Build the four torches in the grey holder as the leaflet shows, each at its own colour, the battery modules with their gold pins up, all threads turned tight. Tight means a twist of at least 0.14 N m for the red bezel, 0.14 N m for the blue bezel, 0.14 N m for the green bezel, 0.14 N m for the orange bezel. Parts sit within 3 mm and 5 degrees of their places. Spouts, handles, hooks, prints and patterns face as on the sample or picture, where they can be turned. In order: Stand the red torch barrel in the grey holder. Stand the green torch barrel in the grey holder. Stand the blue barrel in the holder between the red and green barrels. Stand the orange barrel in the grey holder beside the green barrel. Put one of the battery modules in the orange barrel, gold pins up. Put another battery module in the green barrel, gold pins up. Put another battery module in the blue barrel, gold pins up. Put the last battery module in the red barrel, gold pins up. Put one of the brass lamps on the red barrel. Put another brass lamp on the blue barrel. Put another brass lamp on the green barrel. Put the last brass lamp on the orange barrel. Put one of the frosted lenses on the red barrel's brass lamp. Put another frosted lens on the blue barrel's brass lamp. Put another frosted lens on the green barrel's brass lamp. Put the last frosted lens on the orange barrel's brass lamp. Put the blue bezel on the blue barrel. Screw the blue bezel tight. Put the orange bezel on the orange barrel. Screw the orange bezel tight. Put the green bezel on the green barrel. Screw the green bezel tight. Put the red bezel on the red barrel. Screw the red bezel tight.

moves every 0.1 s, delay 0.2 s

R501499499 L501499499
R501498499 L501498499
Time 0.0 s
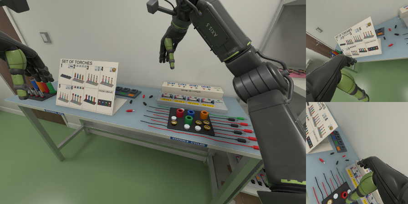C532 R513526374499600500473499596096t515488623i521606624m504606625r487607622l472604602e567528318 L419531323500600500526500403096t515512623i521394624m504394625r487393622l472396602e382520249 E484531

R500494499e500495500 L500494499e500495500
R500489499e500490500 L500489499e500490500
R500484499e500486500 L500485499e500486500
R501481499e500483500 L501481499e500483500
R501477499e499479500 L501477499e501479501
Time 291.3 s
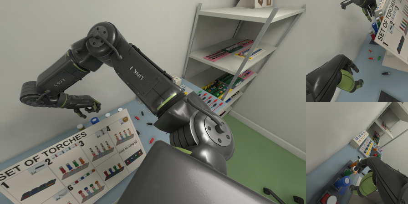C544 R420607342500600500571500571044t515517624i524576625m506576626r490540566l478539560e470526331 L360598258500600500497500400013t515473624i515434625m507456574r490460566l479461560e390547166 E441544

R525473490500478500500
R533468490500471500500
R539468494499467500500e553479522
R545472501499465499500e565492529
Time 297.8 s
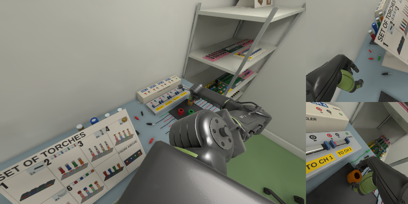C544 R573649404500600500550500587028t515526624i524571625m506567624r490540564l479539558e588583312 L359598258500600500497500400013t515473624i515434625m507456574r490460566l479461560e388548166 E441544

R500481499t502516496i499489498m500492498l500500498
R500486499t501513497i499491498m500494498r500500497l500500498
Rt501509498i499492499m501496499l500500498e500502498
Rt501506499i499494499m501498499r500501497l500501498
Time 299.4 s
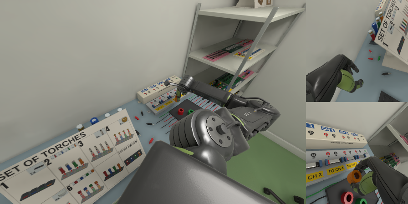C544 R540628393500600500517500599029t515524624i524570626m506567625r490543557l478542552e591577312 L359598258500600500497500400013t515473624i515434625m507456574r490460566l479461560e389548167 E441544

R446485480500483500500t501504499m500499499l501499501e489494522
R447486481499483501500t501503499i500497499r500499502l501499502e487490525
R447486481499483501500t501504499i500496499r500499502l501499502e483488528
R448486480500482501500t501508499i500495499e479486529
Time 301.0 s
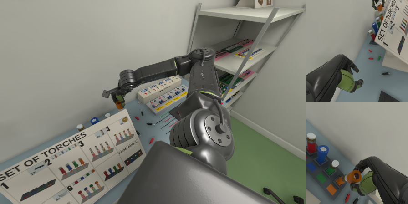C544 R451612363500600499425501566030t515523624i524570625m506567625r490542558l478541552e547548355 L359598258500600500497500400013t515473624i515434625m507456574r490460566l479461560e389547166 E441544

Rt501511498i499493499m499497499r500500499l500501500
Rt501513498i499492499m499496499r500501498l500501498
R500501500t501511498m500496499r500501497
R501504501t501509498i499493498m500497499l500501498
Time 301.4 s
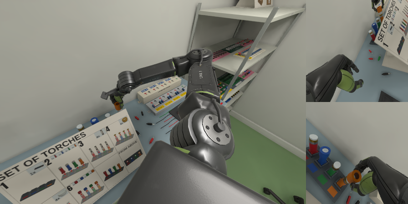C544 R450612362499600499425500566029t515524624i524570626m506567625r490542559l478541554e544549355 L359597258500600500497500400013t515473624i515434625m507456574r490460566l479461560e389547166 E441544

R501508501501500500500t500507499i499495499m500498500r500501498
R501511501t500505499m500499500
R501512500t500504499i500496499r500499501l501499501
R501513499t501503499i500497499m500500499r500499503l501498502
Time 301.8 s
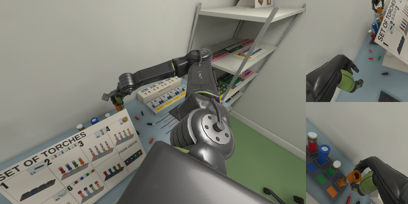C545 R450616363499600500425499566030t515524624i523570626m506567625r490543557l478542552e544549355 L359598258500600500497500400013t515473624i515434625m507456574r490460566l479461560e389547166 E441544

R501513499t501503500r500499504l501498503
R500510499t501505500
R501508499t501509499i499495499m500498500
Rt501511498i499493499m500496499r500500498l500501499
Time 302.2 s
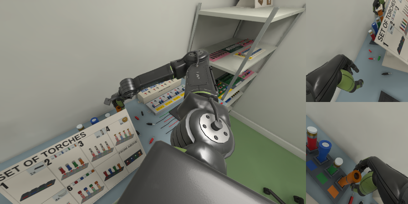C545 R450622363499600500425499566031t515523624i524570625m506567625r490542560l479540554e543550356 L359598258500600500497500400013t515473624i515434625m507456574r490460566l479461560e389547166 E441544

Rt501509498m500497499l500501498
R500499499t501507498i499495499r500501497
Rt501505499i499496499m501500500
Rt501504499r500500501
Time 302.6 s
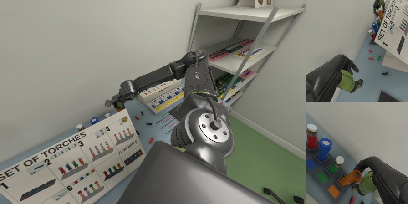C544 R450623363499600500425499566029t515524624i524570625m506566625r490542559l478541553e542551356 L359598258500600500497500400013t515473624i515434625m507456574r490460566l479461560e389547166 E441544

Rt501506499l501500501
R501499499501508499500t501508499i500495499m500499500r500500501
R502499498501522499500t501509499m499498500r500500499l500501500
R502499498500535500500l500501499
R501499497500545500500t501507498e455493505
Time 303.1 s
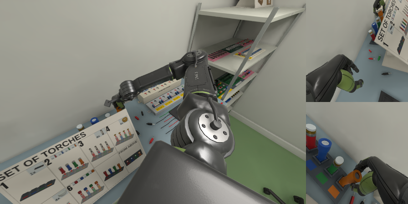C545 R450623363500600500428499569030t515523624i524570625m507567625r490542559l479541554e541551356 L359598258500600500497500400013t515473624i515434625m507456574r490460566l479461560e389547166 E441544

R501499497501551499500t501505499i499496500m500499500
R501499497501553499500t501504500i499497500m501500500r500500501l500499501
R500499497501553500500t501503500r500500502l500499502
R500499497501553500500m500501500r500499503l501499502
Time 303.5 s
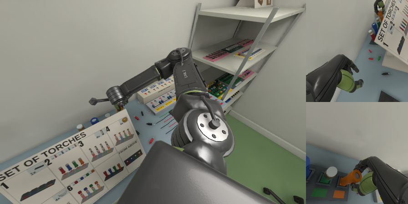C544 R450624362500600500484500599030t515523624i524570626m506567625r490542558l478542553e524549358 L359598258500600500497500400013t515473624i515434625m507456574r490460566l479461560e389548166 E441544

R500499497500553499500t501503499i500498499l501499502e457506492
R501500497500553499500r500499502l500499502e463500491
R500499498500547500500t501502500r500500502l500500502e470495491
R500499499500538500500t502504500m500499500e477493492
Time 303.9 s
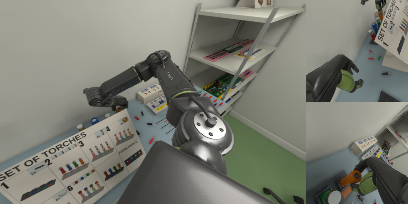C544 R450624361500600501560499580031t514523625i524570626m506567625r490541561l479540555e505551356 L360598258500600500497500400013t515473624i515434625m507456574r490460566l479461560e389548166 E441544

R501499499500525500500t502507499i499496500m500497499r499500500l501500500
R501499500501511500500r500500498l500500498
R501499500t502506499m500498499
Rt502504499m500499500
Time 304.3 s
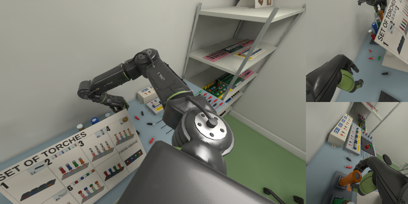C544 R450624360500600500594500535030t514523625i524570625m506567625r490541563l479540557e496549354 L360598258500600500497500400013t515473624i515434625m507456574r490460566l479461560e390547166 E441544

Ri499497499l501500500
Rt502503499r500500501l501500501
Rm500500499r500500502
R501500500i500498500l500500502
Rt502507499i500496499m500499499l500500501
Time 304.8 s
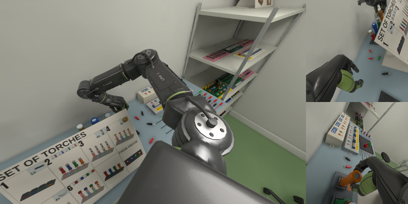C545 R450624360501600501595499532031t515522624i523570626m506567625r490541561l479540555e496549353 L360598258500600500497500400013t515473624i515434625m507456574r490460566l479461560e390547166 E441544

Rt502511499i500494499m500497500r500500498l500500499
Rt502513498i499493499m500496500l500500498
Rm500496499r500500497l501501498
Rt501508499i499495499m500498499
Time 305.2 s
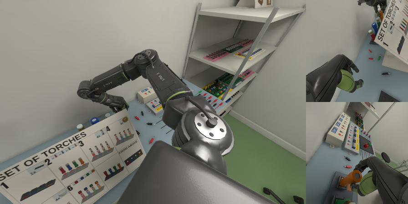C544 R450624361501600501595499533030t515523624i524570625m506567625r490541562l479540556e496549353 L360598258500600500497500400013t515473624i515434625m507456574r490460566l479461560e389547166 E441544

Rt501502500i500498500m500499500r500500501l500500501
R502499500500499500500t500499500i500501500m500501500
R501499500499493500500t500497500i500503500m500504500
R501499500499484501500t500495500i500505500m500506500
R501499501500471501500t501495500i500505500m500508500r500500502l500500502
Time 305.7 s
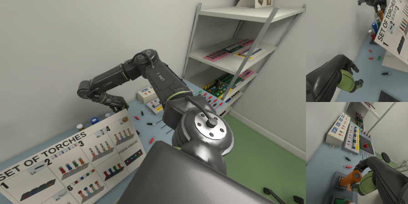C544 R450624361501600501594499533031t514522625i524570626m506567625r491541561l479540555e496549353 L360598258500600500497500400013t515473624i515434625m507456574r490460566l479461560e389547166 E441544

R501498501500458500500t501498500l500499502
R501498500499453500500m500503500r500500502l501499503
R500498500499452500500r500500502l500500502
R500499500500451500500
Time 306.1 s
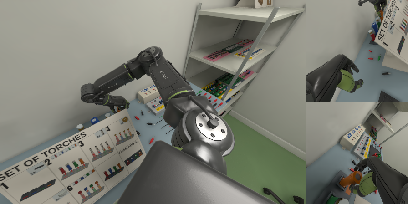C545 R450624361500600500572500570043t515517625i524576626m506575625r491541563l478540557e501547355 L360598258500600500497500400013t515473624i515434625m507456574r490460566l479461560e390547166 E441544

R500500499499452501500r499500502l500500501
R501499500499452501500e545506504
R501498501500452500500
R501499500499452500500e550512499
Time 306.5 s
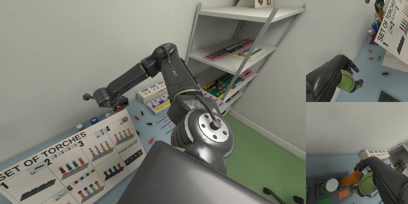C544 R450624361500600500507500600043t515518625i524576626m506576625r490541565l478539559e516545358 L360598258500600500497500400013t515473624i515434625m507456574r490460566l479461560e389547166 E441544

R500499500499453501500
R500499501500461501500
R500499501500471501500
R500498500500484501500
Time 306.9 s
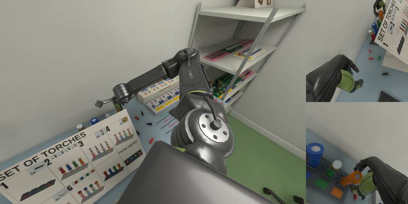C545 R449624362501600500438500579043t515518625i524576626m506576625r490541566l478539560e536550357 L359598258500600500497500400013t515473624i515434625m507456574r490460566l479461560e389547166 E441544

hold
hold
hold
R502499499t500506499i500493499m500495500
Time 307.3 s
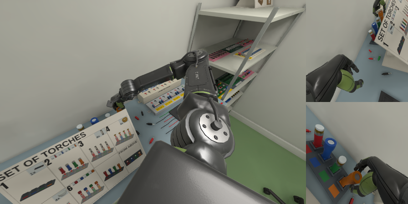C545 R449623362500600501419499559043t515518625i524576626m506576625r490541566l478539560e543551356 L359598258500600500497500400013t515473624i515434625m507456574r490460566l479461560e389548166 E441544

R502499498500500500500
R502499498t500505500m500495500
R502499498t500499500i499500500m500500499
R501499498500501500500t501512498i499494499m500495498r500500499l501500499
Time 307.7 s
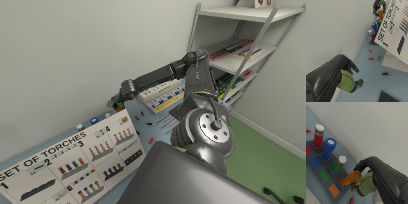C545 R450623362500600500419499559034t515522624i524571625m506571625r490541566l478539560e543551356 L359598258500600500497500400013t515473624i515434625m507456574r490460566l479461560e389547166 E441544

R501499499500503500500t501519495i499490498m500492497r500500497l501500497
R501499499500513500500t501513497i499492498m500495499
R501499499500525499500t501513497i499492498m500494499r500500497l501500497
R500499498500535499500t502514497i499491498r500500497
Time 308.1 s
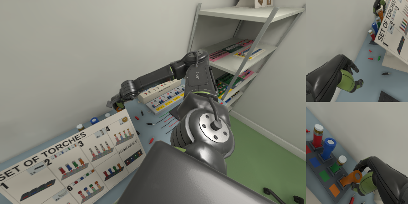C545 R450623362500600500422500562030t515525624i524570625m506569624r490541564l479539558e543551356 L359598258500600500497500400013t515473624i515434625m507456574r490460566l479461560e389547166 E441544

R500499498501542500500t502516496i499489498m499492498l500500498
R500499499501546500500t502515496r500500497l500500498e453493504
R500499499501547499500t503516496i498490498l500500498
R500499499501547499500m500493498r500501497l500501498
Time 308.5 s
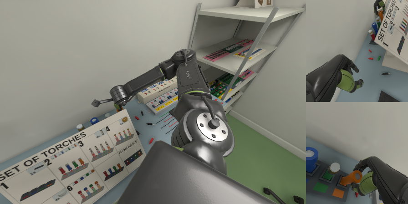C545 R450624361499600500466500594029t515525624i524570625m506569625r490540561l479539555e531550358 L359598258500600500497500400013t515473624i515434625m507456574r490460566l479461560e389548166 E441544

R501499499500546500500t503515497i498491498m500494498l500501498
R501499500500546500500t502513497i499492498m500495498r500501498
R501499500501546499500t502512498m500496499r500501498l500501499
R501500499501545499500t501511498i499493499l500501499e468501492 Le500500501
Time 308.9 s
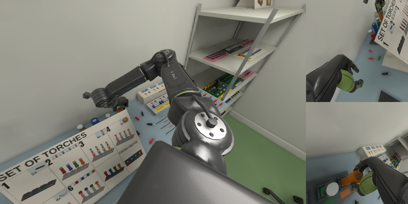C544 R450624361499600500536500593030t515524624i524569625m506568625r490541557l478540552e513550358 L360599258500600500497500400013t515473624i515434625m507456574r490460566l479461560e389548166 E441544

R500500499500544500500t501508498i499495499m501497499r500501499l500501499e473497492
R500499500500537500500t502509498r500501499e477494492
R501499500501528500500
R501499500501515500500
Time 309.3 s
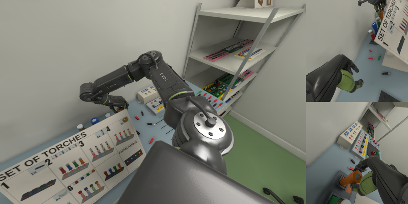C544 R450624361500600500587500550030t514523624i524569626m506569625r490542556l478541551e500551355 L360598258500600500497500400013t515473624i515434625m507456574r490460566l479461560e390547166 E441544

hold
Rt502507499i499496499m499498499r500501500
hold
Rt502506499i499497499
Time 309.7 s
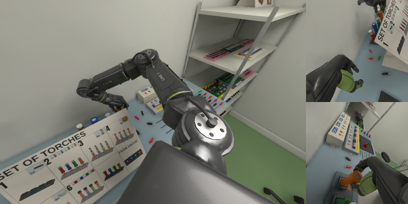C545 R450623361500600500595500532031t515523624i524569625m507569625r490543556l478542551e496549353 L360597258500600500497500400013t515473624i515434625m507456574r490460566l479461560e390547166 E441544

Rt500502500i500499500m501499500r500499500
R502499500500498500500t500499500i500501500m501501500
R502499500500492500500t500497500i500503500m501503500
R501499500500484500500t500496500i500505500m500505500
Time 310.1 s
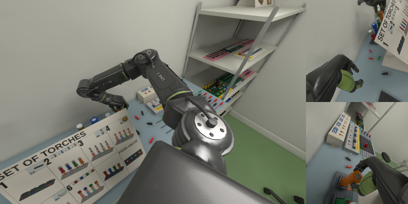C544 R450623361500600500594500533032t515522624i524570626m506569625r490543556l478542551e496549353 L360597258500600500497500400013t515473624i515434625m507456574r490460566l479461560e390547166 E441544

R501499500500469500500
R501499500499456500500i500503500m500503500r500500501l500499501
R502498499499450500500i500501500r500499502
R501498499499448501500r500498506l501498505
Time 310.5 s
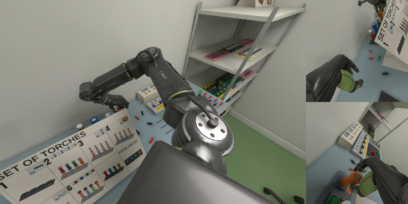C545 R450623361500600500577500564041t514519624i524575626m507574625r490542556l478542551e499548354 L360597258500600500497500400013t515473624i515434625m507456574r490460566l479461560e390547166 E441544

R501499499499449501500m500501501r500499504l501499504e537492506
R501500499500449500500e544503506
R500500500500449500500r499501504l500500502
R501500500499450500500
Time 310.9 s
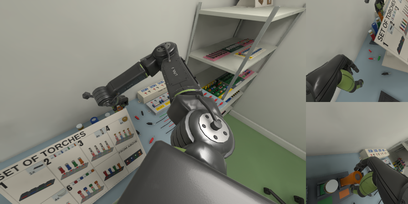C544 R450623361500600500509500600042t514518624i524576626m507575625r490541561l478540555e513544357 L360597258500600500497500400013t515473624i515434625m507456574r490460566l479461560e389547166 E441544

R501498500499458501500l500500502e546511498
R501498500500470501500r500500502
R501499501500483501500l501500502
Rr500499501
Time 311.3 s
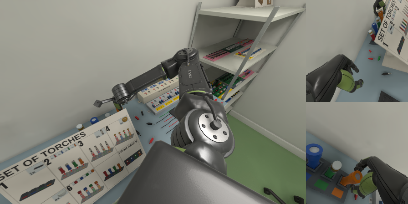C545 R450623361500600500444500583042t514518624i524576626m507576626r490541564l478540558e533549357 L359597258500600500497500400013t515473624i515434625m507456574r490460566l479461560e389547166 E441544

hold
hold
R501499498t501505500i500495500m499494500
hold
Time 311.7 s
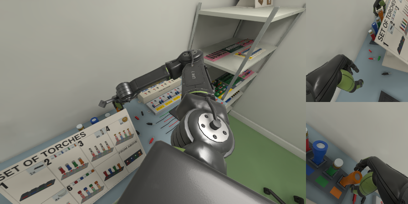C545 R450623362500600500436500577042t514518624i524576626m507576626r490541566l479539559e538550357 L359597258500600500497500400013t515473624i515434625m507456574r490460566l479461560e389547166 E441544

Rt500505500i500494500m500495500
R501498499t500502500i500498500m500498500
Rt501512497i499494498m500494497r500500498l500500499
R501499499501503500500t502522494i499489497m500489496r500500497l500500497
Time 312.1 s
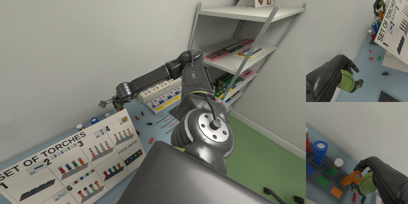C545 R450623362500600500436500577033t515522624i524571626m506570626r490540566l479539559e538550357 L359597258500600500497500400013t515473624i515434625m507456574r490460566l479461560e389547166 E441544

R501499498501513500500
R500498498500525500500i499489498r500500497l501501498
R500499499500536500500t502515497i499491499m499492498r500500497l501501498
R500499499501542499500t502511498i499493499m499494499l501501498
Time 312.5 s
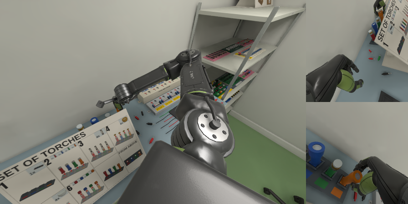C545 R450623361500600500448500585029t515525624i524570625m507569625r490540563l478540556e536550357 L359597258500600500497500400013t515473624i515434625m507456574r490460566l479461560e389547166 E441544

R500498498501545499500t502510498i499494499m500495499r500500497l500500498e451497499
R500499499501546500500t502509499i499495499m500497499l500500498
R501499499501547500500t502507499i499496499r500501497l500500498
R501499499500547499500t502506499i499497499m500498499l500501498
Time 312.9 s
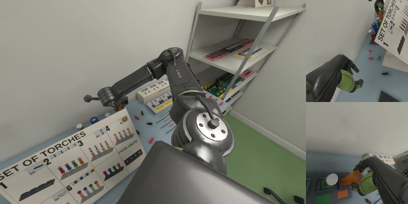C545 R450622361500600500509500600030t514524624i524569626m506568625r490540560l479541554e519548358 L359597258500600500497500400013t515473624i515434625m507456574r490460566l479461560e389546166 E441544

R500499500500547499500t502504499i499498499m500499499r500502499l500501500e466505493
R500500499500544500500t502503499r500501501l500500501e470498492
R501500499500537500500t502505499r500500502l501499502e475491492
R501499499501528500500t502509498i499495499m500497499
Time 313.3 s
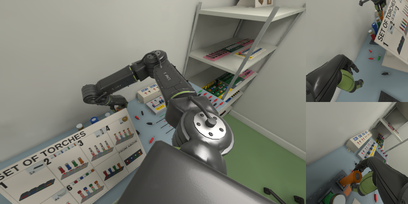C544 R450623361500600500571500570031t515523624i524570625m506569625r490542558l478541552e504551356 L360597258500600500497500400013t515473624i515434625m507456574r490460566l479461560e389547166 E441544

R501499500501515500500t503514498i499493499m500495499r500500499l501500500
R501499500t503512498i499494499r500501498l500501498
hold
Rt502509498m500496499r500501498
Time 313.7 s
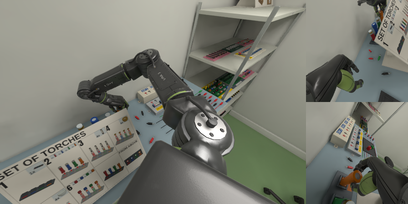C544 R450623361500600501591500541030t515524624i524570625m506568625r490542559l479541553e497549354 L360597258500600500497500400013t515473624i515434625m507456574r490460566l479461560e390547166 E441544

Rt501506499i499496499m500498499
Rt500502500i500499500m500499500r500500501
R501499500500498500500t500499500i500501500m500501500l500500501
R501499500500493500500t500497500i500503500m500503500
R501499500500485500500t500496500i500505500m500505500
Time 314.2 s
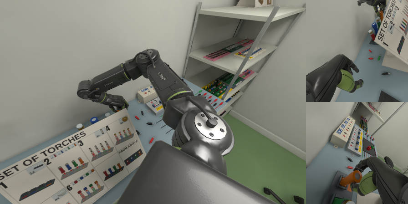C544 R450623361500600501591500542031t515523624i524570626m506569625r490543557l478541552e497549354 L360597258500600500497500400013t515473624i515434625m507456574r490460566l479461560e390547166 E441544

R501499500499472500500t500495500m500506500r500498503l500500502e511492503
R501499499499460501500t500497500r500498504l501498505
R502498499500455501500t500499500r500500504
R502499499500454500500r500501503l500499502
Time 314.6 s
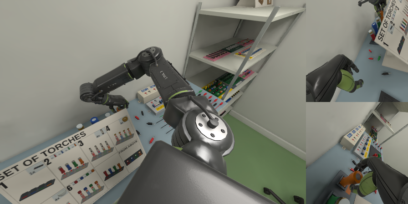C545 R450623361500600500573500569042t515518624i524575626m506575625r490541560l478541554e500548354 L360597258500600500497500400013t515473624i515434625m507456574r490460566l479461560e390547166 E441544

R501499500499454500500r500500502l500500502
R501499500499454500500r500500502
R501499500500454500500e545507504
R501499500500454501500r500499502l500500501
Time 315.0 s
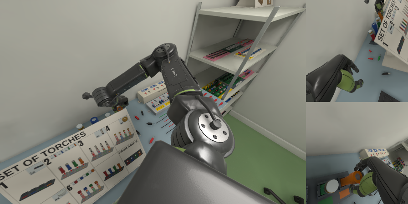C544 R450623361500600500510500600043t515518624i524576626m506576625r490541564l478540558e513545357 L360597258500600500497500400013t515473624i515434625m507456574r490460566l479461560e389547166 E441544

R501500499499454501500e548512498
R501499500499455500500
R501499501500462500500
R500498501500472501500
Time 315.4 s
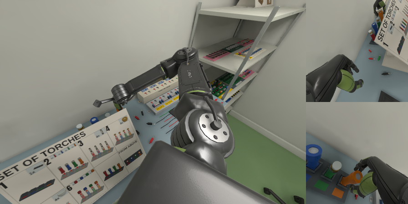C545 R450623361500600500443500582043t515518624i524576626m506576625r490540566l478540559e533548358 L359597258500600500497500400013t515473624i515434625m507456574r490460566l479461560e389547166 E441544

R500498500500485501500
hold
hold
R501499499t500505500i500494500m501495500
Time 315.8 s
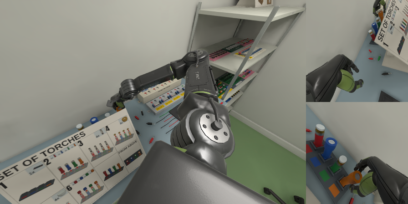C545 R449623362500600501418499558043t515518624i524576626m506576625r490540566l478540559e543551356 L359597258500600500497500400013t515473624i515434625m507456574r490460566l479461560e389547166 E441544

R502499498499500500500
Rt500505500i500495500m500495500
R501499499t500503499m500499499
R501499499500501500500t501511498i499494499m500496499r500500498l501500498
R501499499500503500500r500500497
